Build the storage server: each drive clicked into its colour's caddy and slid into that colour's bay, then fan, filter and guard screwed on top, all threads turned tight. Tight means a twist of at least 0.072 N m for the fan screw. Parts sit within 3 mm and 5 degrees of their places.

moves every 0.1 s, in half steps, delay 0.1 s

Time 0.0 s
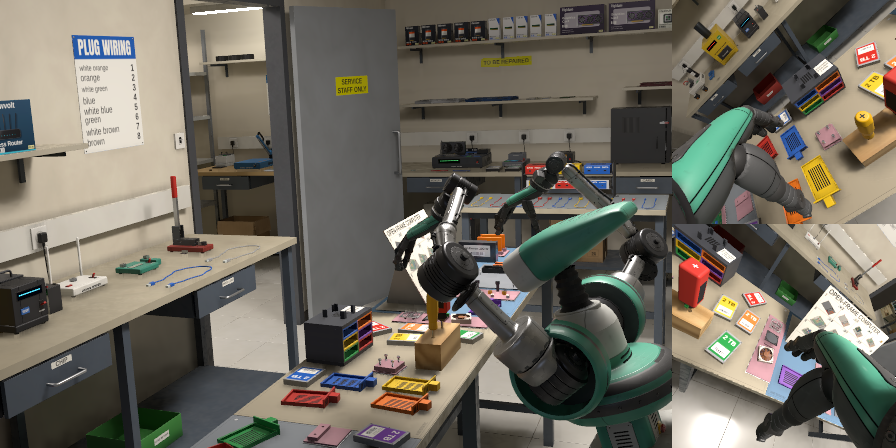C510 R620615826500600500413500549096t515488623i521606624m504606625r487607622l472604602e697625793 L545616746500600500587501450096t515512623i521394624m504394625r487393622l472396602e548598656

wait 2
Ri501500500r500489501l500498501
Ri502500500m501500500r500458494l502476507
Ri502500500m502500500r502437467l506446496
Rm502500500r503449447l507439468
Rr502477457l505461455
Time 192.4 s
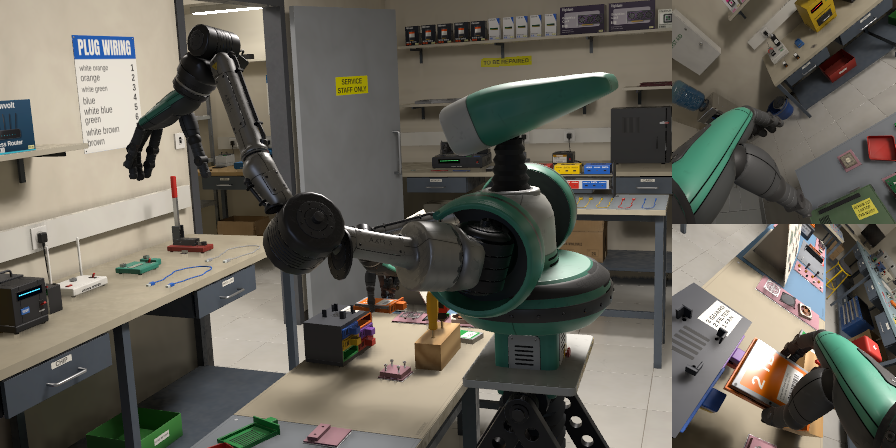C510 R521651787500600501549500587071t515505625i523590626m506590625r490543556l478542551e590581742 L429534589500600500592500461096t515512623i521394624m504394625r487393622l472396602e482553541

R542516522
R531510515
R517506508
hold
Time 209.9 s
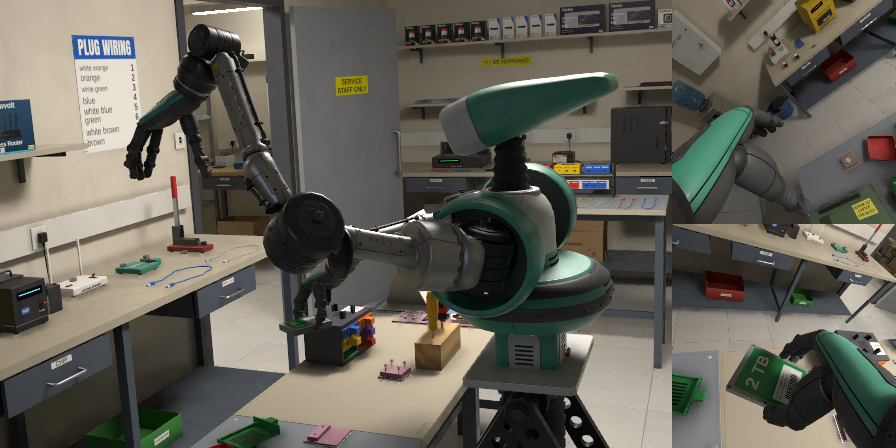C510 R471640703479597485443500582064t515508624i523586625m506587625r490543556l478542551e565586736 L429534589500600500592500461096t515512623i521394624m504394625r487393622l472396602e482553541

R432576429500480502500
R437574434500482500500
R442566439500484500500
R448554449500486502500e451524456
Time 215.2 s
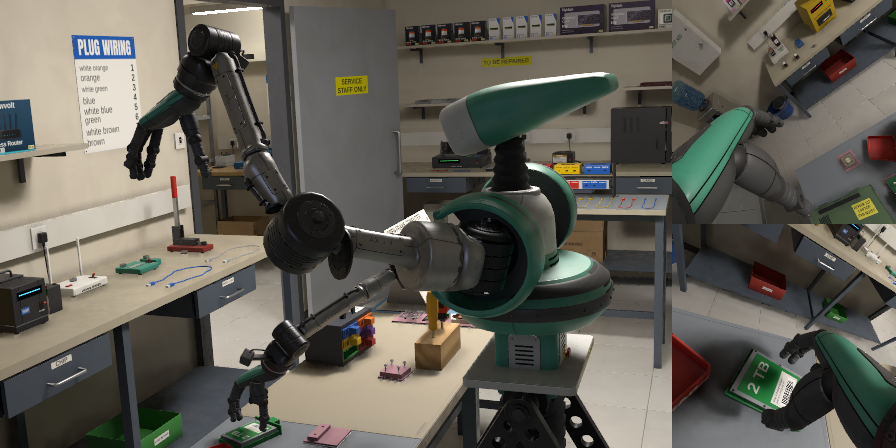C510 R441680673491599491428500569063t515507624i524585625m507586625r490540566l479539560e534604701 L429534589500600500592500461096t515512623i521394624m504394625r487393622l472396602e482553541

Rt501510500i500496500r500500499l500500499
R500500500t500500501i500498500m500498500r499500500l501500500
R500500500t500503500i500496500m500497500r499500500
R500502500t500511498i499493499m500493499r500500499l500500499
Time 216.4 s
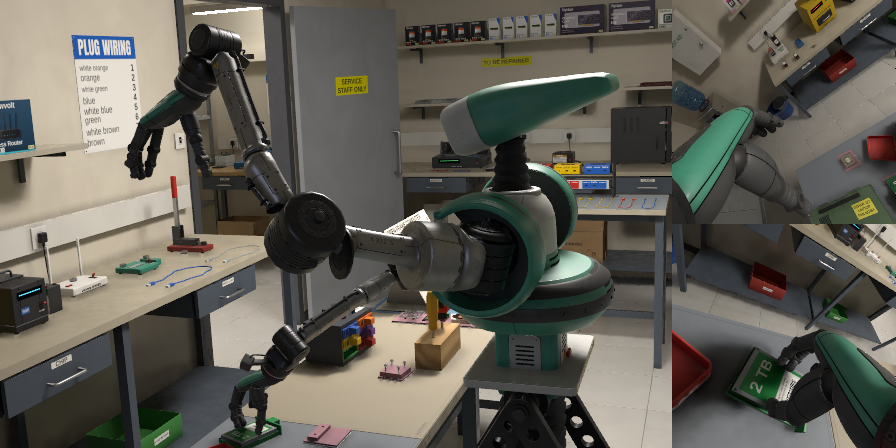C510 R441682673490599491428499569045t515517624i524576625m506576624r490540566l478539560e533604700 L429534589500600500592500461096t515512623i521394624m504394625r487393622l472396602e482553541

R504532501m500502502
R504532501m500502502
Rm500503503
hold
hold
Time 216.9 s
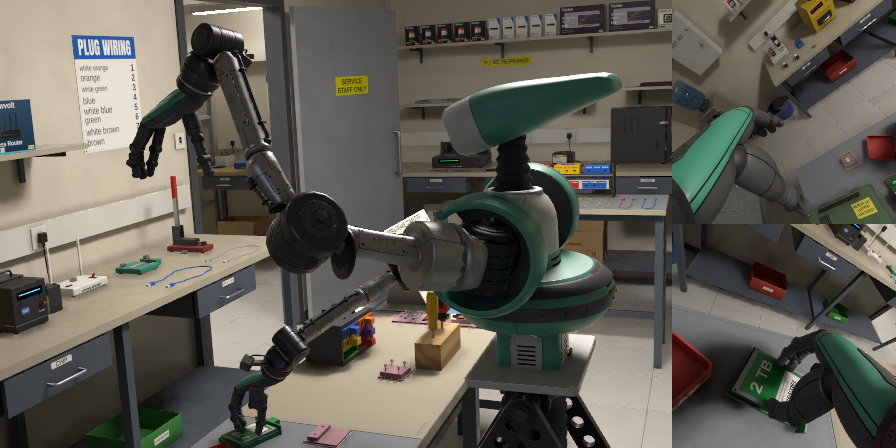C510 R441682673490599491428500569045t515516624i524576625m506575624r490540566l478539560e533604699 L430534588500600500592500461096t515512623i521394624m504394625r487393622l472396602e482553541

R504512499t501494501i500507500m500511503
R504494499501500496500t501487501i500512500m500519502
R500480500506500493500t500480500i500516500m500527501
R500470502511500490500t500483499i500516500m500529498
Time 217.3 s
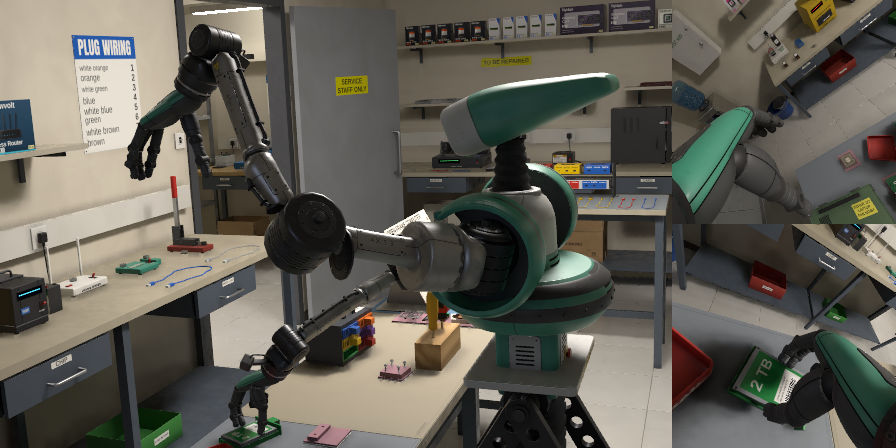C510 R441680673493600493428500569072t515504625i524588626m506593627r490540566l478539560e533603700 L429534589500600500592500461096t515512623i521394624m504394625r487393622l472396602e482553541

R502476500513500489500t500491499i500510500m500509498
R504488501511500490500m500497500
R504498501506500493500m500492500
hold
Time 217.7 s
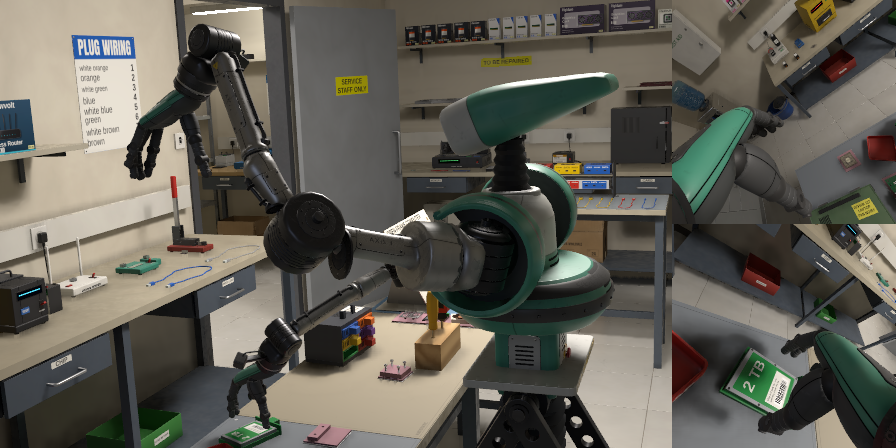C510 R442677673500600500428500569089t515495624i524598626m506600625r490540566l478539560e531601697 L429534589500600500592500461096t515512623i521394624m504394625r487393622l472396602e482553541

R500500502m500498500
hold
hold
hold
R502516500
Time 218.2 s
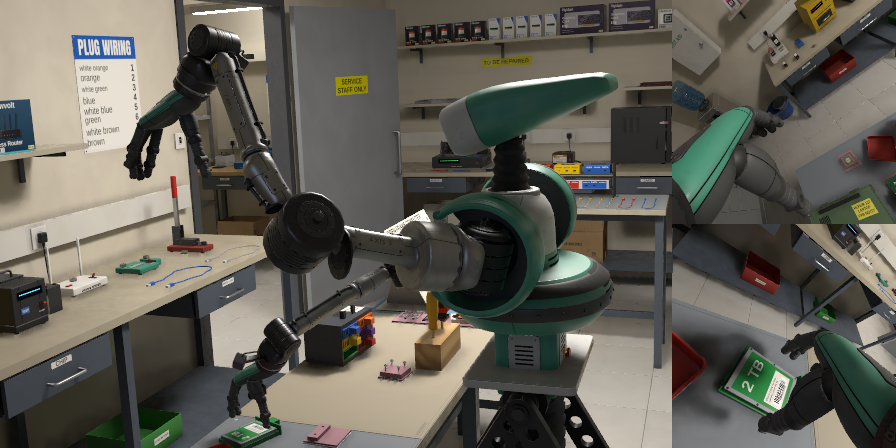C510 R442678674500600500428500569088t515495624i524598626m506598625r490540566l478539560e531601697 L429534589500600500592500461096t515512623i521394624m504394625r487393622l472396602e482553541

R502532500500502500500
R502538500
R502532500
R502526499e497504487
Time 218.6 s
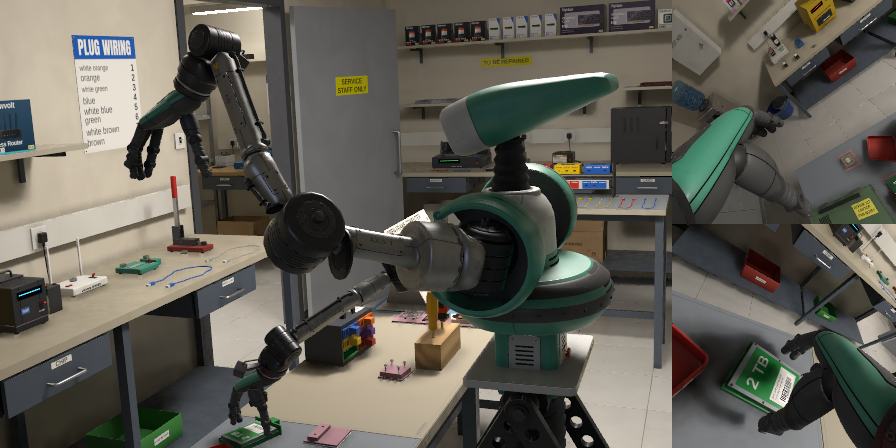C510 R442683674500600500428500570088t515495624i524598626m506598625r490540566l478539560e531605694 L429534589500600500592500461096t515512623i521394624m504394625r487393622l472396602e482553541

R500520500
R500508502
hold
R502504499500500500500
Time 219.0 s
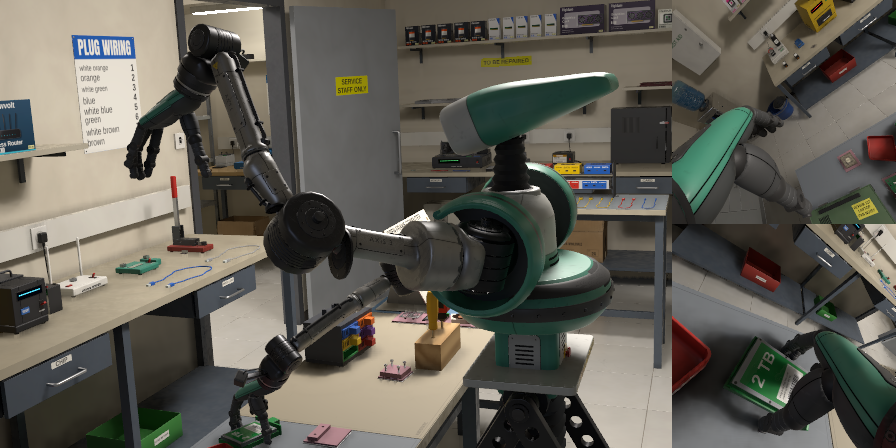C510 R442687674500600500428500570088t515495624i524598626m506599625r490540566l478539560e530605693 L429534589500600500592500461096t515512623i521394624m504394625r487393622l472396602e482553541

hold
hold
R500502500t500504500i500498500m500497500
Rt500510500i500492500m500491500
Rt500514500i500489500m500487500
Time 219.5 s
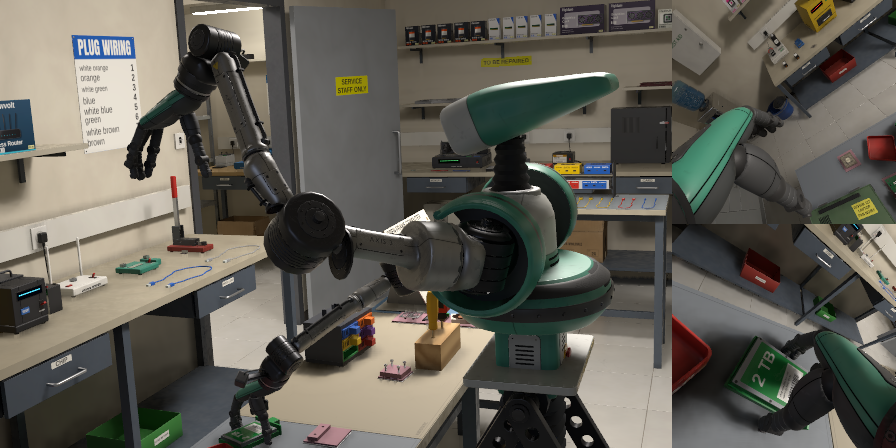C510 R442687674500600500428499570084t515497624i524595626m506597625r490540566l478539560e530605693 L429534589500600500592500461096t515512623i521394624m504394625r487393622l472396602e482553541

Rt500514501i500489500m500487501
Rt500508501i500498500m500498500
Rt501524500i499492501m500492500r500501498l501500498
Rt502540495i499484500m499484498r500500497
Rt503544492i498480499m499481497r500500497l501500497
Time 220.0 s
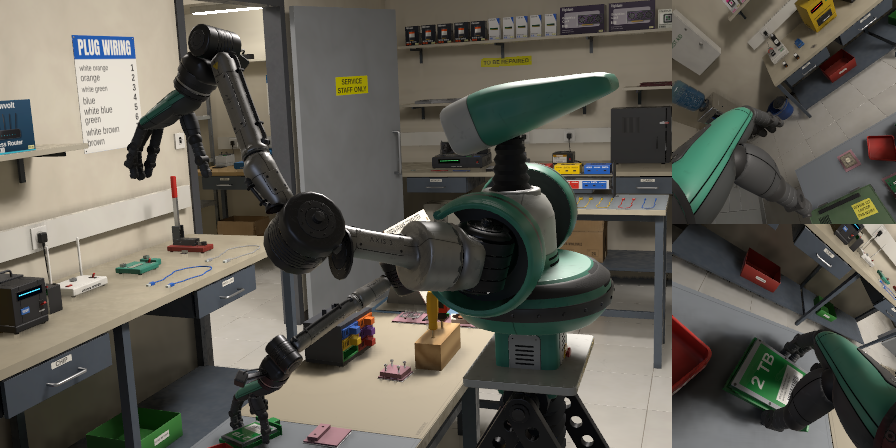C510 R442686673500600500428500570072t515504625i524590626m506591625r490540565l479539559e530605693 L429534589500600500592500461096t515512623i521394624m504394625r487393622l472396602e482553541

Rt503544492i499478499m500479497r500500497
Rt503543491i499477498m500478496r500500497l501500497
Rr500500497
Rr500500497l500500498
Ri498478499m499479497r500500497l500500498
R502498500
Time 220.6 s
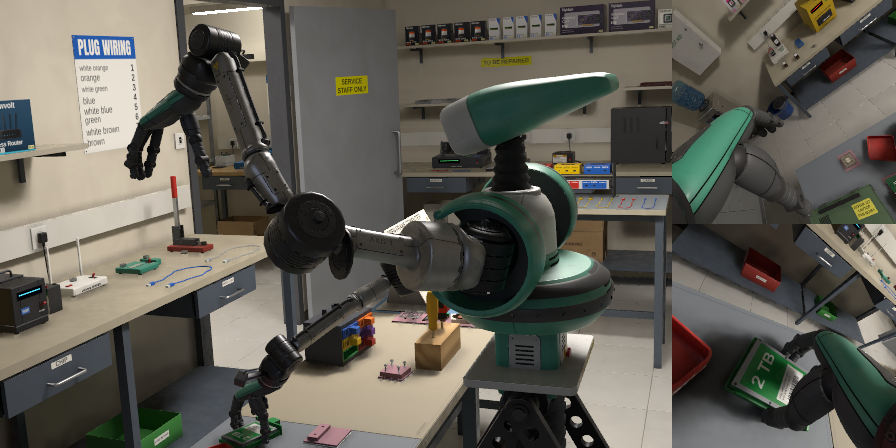C510 R442687674500600500428500570071t515504624i524589626m506590625r490540560l479539554e530605693 L429534589500600500592500461096t515512623i521394624m504394625r487393622l472396602e482553541

R502490500r500501498l500501498
R503472505500502500500
R508456510500504500500
R529456535500514500500r499501499l500501499
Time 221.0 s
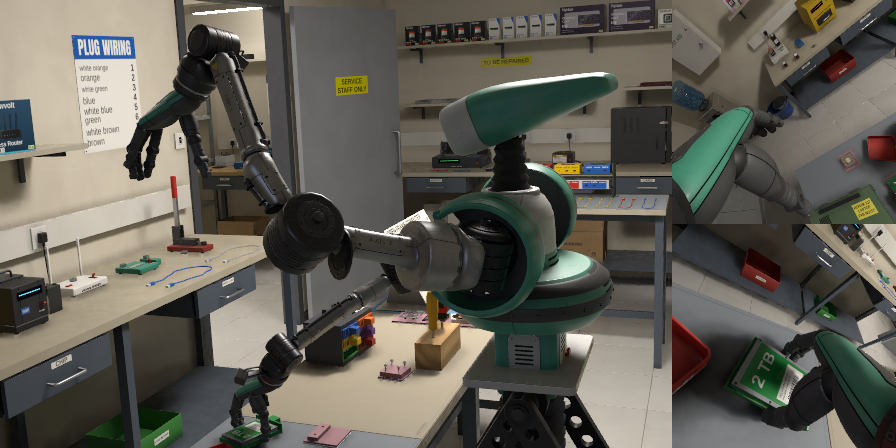C510 R442683674500600500429500571071t515505624i523590626m506590625r491541557l479540552e531603696 L428534589500600500592500461096t515512623i521394624m504394625r487393622l472396602e482553541

R550464561500524500500
R566470585500530500500e541484579
R574470595500534500500r500502499l500501499e549482581
R579470601500538500500e556482579
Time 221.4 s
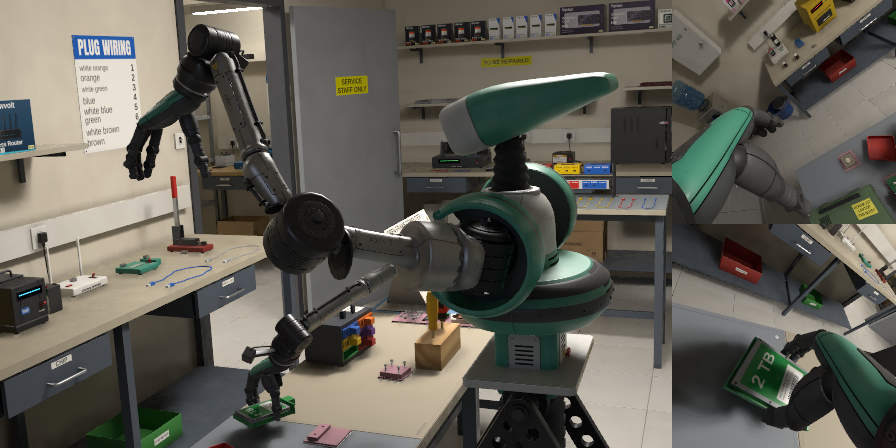C510 R453676688500600500442500582071t515505624i523590626m506590625r490541557l478541552e539600712 L429534589500600500592500461096t515512623i521394624m504394625r487393622l472396602e482553541

R580470599500538500500e559484571
R580470599500538500500e563480566
R577470600498538500500
R579470601498538500500
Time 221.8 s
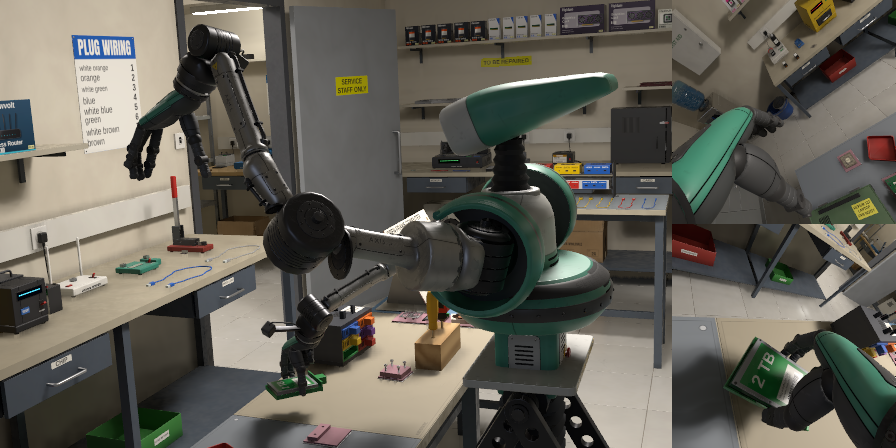C510 R469670708499600500466499594071t515505624i523590626m506590625r490543556l478542551e552596726 L429534589500600500592500461096t515512623i521394624m504394625r487393622l472396602e482553541

R579470601500538500500
R580470599500538498500e566476542
R580470599500538498500e564476535
R580470599500538500500e567474532
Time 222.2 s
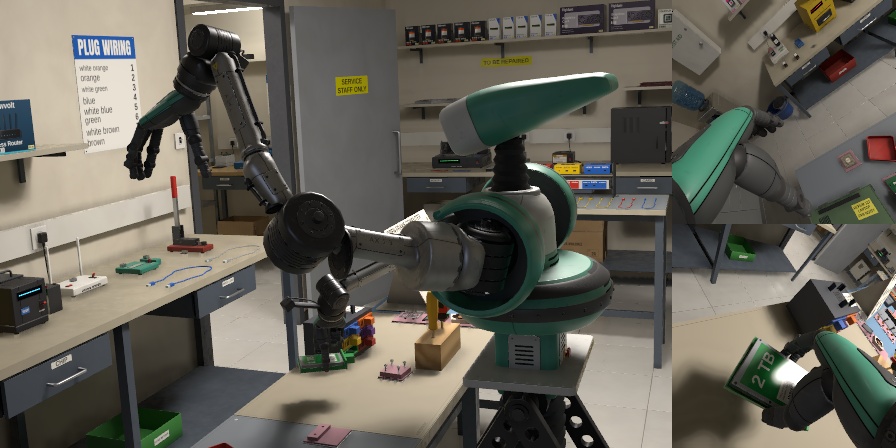C510 R486664730499600500493500600071t515505624i523590626m506590625r490543556l478542551e566592735 L429534589500600500592500461096t515512623i521394624m504394625r487393622l472396602e482553541

R580472599500538500500e565474528
R578470598500536500500
R576470596500536498500
R571472591500534500500
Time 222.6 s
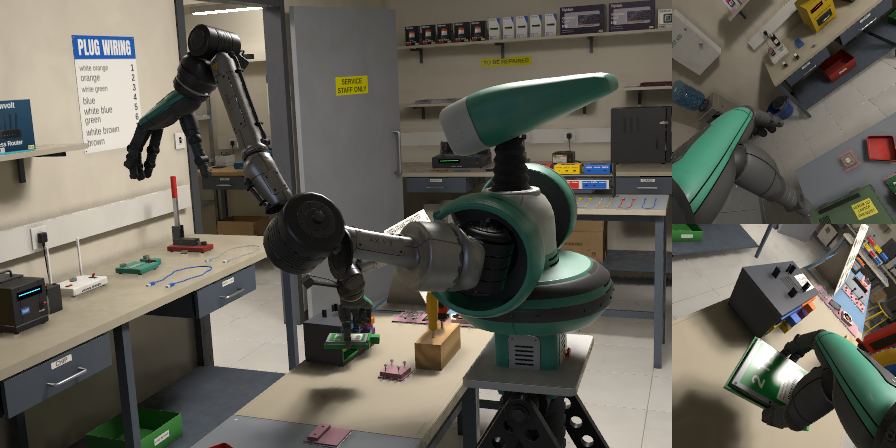C510 R502659751499600500520500598071t515505624i523590626m506590625r490543556l478542551e580587740 L429534589500600500592500461096t515512623i521394624m504394625r487393622l472396602e482553541

R565476581500532500500
R556478568500526500500
R546480558500522498500
R535484545502518500500
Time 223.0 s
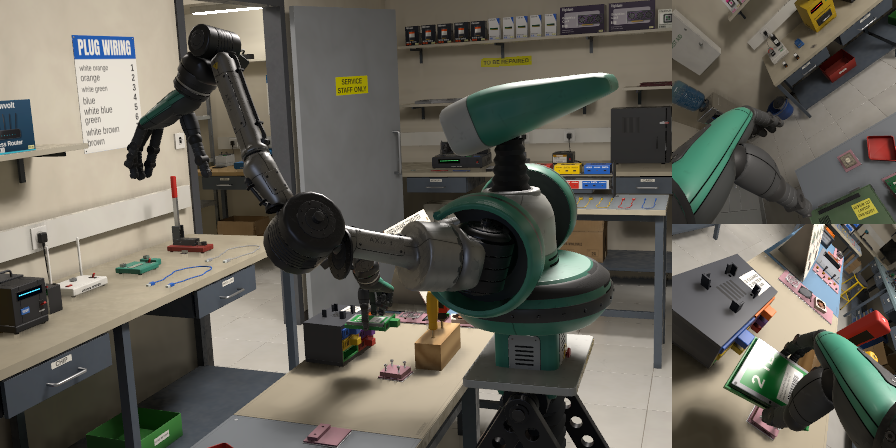C510 R515654767499600500540501591071t515505624i523590626m506590625r490543556l478542551e588584742 L429534589500600500592500461096t515512623i521394624m504394625r487393622l472396602e482553541

R525488533502514500500
R514494518
R505496505
hold
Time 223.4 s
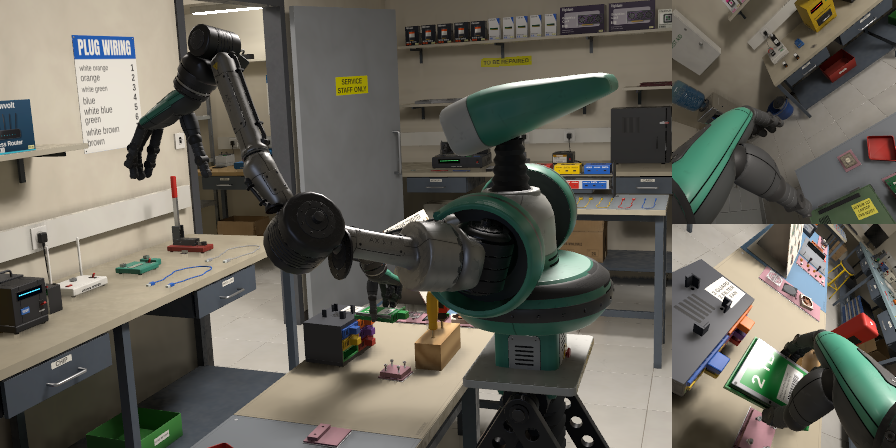C510 R519652773499600501548500588071t515505624i523590626m506590625r490543556l478542551e590583742 L429534589500600500592500461096t515512623i521394624m504394625r487393622l472396602e482553541

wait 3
R500498498
hold
R500498498
hold
hold
R498516500499500498500e490500500
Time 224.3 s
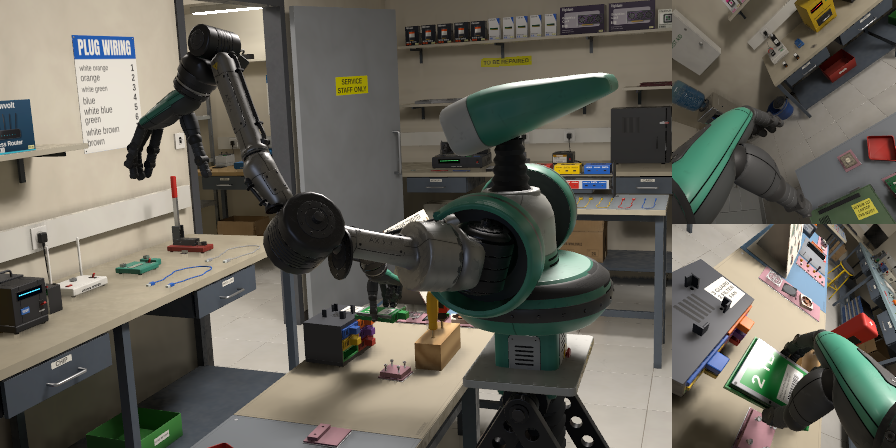C510 R519652773499600501548500588071t515505624i523590626m506590625r490543556l478542551e590583742 L429534589500600500592500461096t515512623i521394624m504394625r487393622l472396602e482553541

R498536500497500495500e482508498
R498550500496500493500e476514497
R498556500496500493500
R498556501496500493500
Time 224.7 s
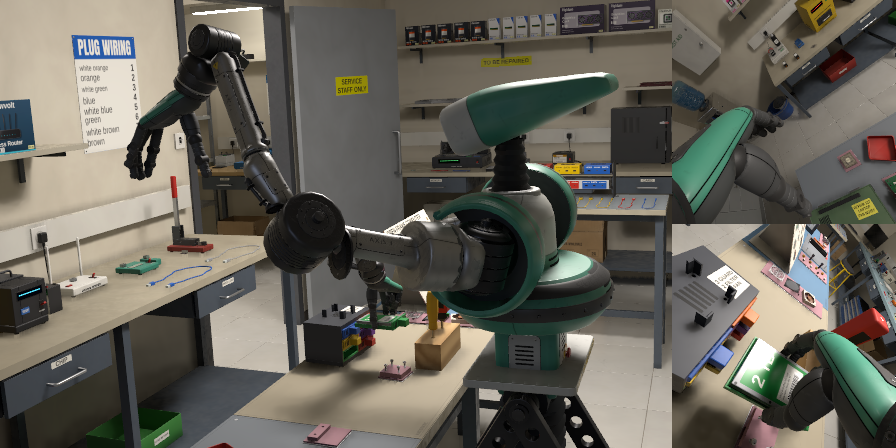C510 R519661773503600498548500588071t515505624i523590626m506590625r490543556l478542551e585586741 L429534589500600500592500461096t515512623i521394624m504394625r487393622l472396602e482553541

R498554501496500493500
R496556499497500493500
R494552501497500493500
R482540508
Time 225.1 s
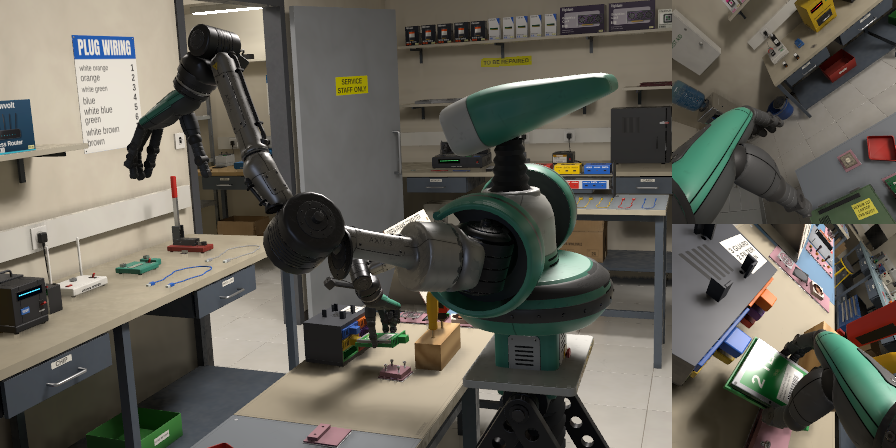C510 R518673773508600495548500588071t515505624i523590626m506590625r490543556l478542551e579592739 L429534589500600500592500461096t515512623i521394624m504394625r487393622l472396602e482553541

R469524517499500498500
R469514517
R476508513
R488504506
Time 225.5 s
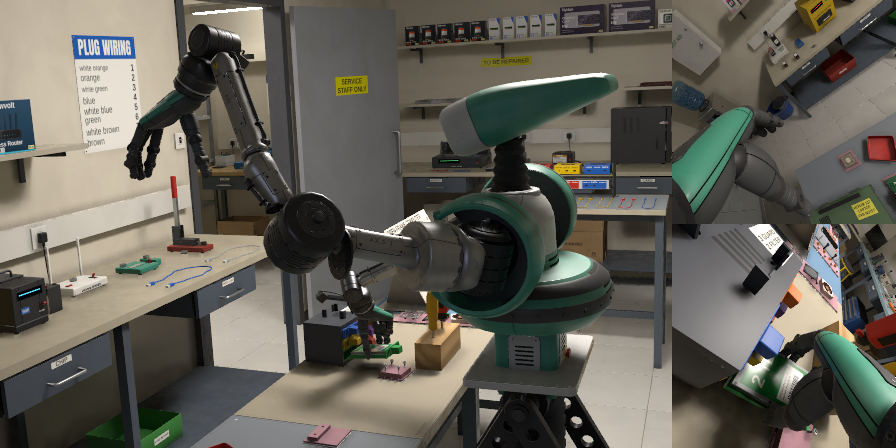C510 R513679776510599494548501588071t515505624i523590626m506590625r490543556l478542551e571595736 L429534589500600500592500461096t515512623i521394624m504394625r487393622l472396602e482553541

R496500501
hold
hold
hold
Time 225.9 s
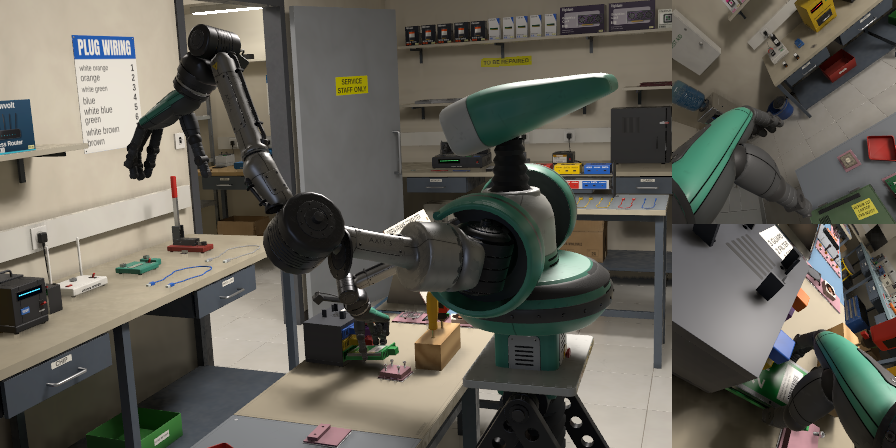C510 R512679776510599494548500588071t515505624i523590626m506590625r490543556l478542551e570595736 L429534589500600500592500461096t515512623i521394624m504394625r487393622l472396602e482553541

hold
hold
Rt501543492m500479497
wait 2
R500498502
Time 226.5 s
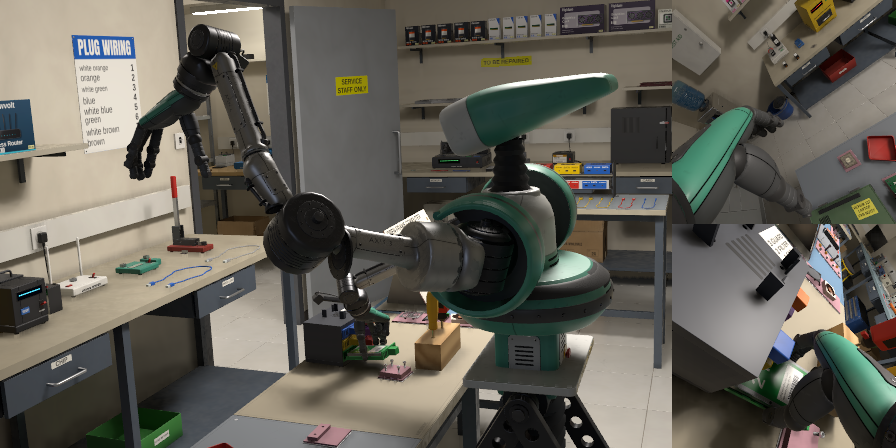C510 R512679776510599494548500588071t514505624i524590626m506591625r490543556l478542551e570595736 L429534589500600500592500461096t515512623i521394624m504394625r487393622l472396602e482553541

R495498505
R490498506500500502500t504543491
R490498506501500504500
R491500504503500505500
